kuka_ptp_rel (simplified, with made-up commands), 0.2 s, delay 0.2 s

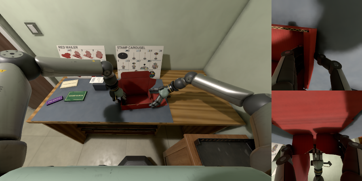R joints 71 49 -85 87 -50 31 -56, 558 -114 48, -5 78 -63, -99 -10 -5, 126, tips 0 -81 143, 23 58 148, 0 69 146, -23 68 146. L joints 100 29 -115 98 -62 7 77, 538 121 34, 2 -11 -99, -13 98 -12, 4, tips 0 -1 142, 23 -22 145, 0 -23 145, -23 -23 145. Torso joints 736. Base. Head 0 48. Camera 134 0 611, 67 0 -75, 0 -100 0

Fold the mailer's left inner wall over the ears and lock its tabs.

R: SET_thumb({thumb_x 0.0, thumb_y -2.5, thumb_z -2.2})
R: SET_index({index_x 0.0, index_y 2.8, index_z -0.1})
R: SET_middle({middle_x 0.0, middle_y 2.5, middle_z -0.2})
R: SET_ring({ring_x 0.0, ring_y 2.6, ring_z -0.2})
L: PTP_REL {A1 0.49, A2 -3.68, A3 -0.67, A4 -1.98, A5 -3.22, A6 0.47, A7 1.43}
L: GRIP(0.0)
L: SET_thumb({thumb_x 0.0, thumb_y 1.1, thumb_z 0.7})
L: SET_index({index_x 0.0, index_y -1.2, index_z 0.3})
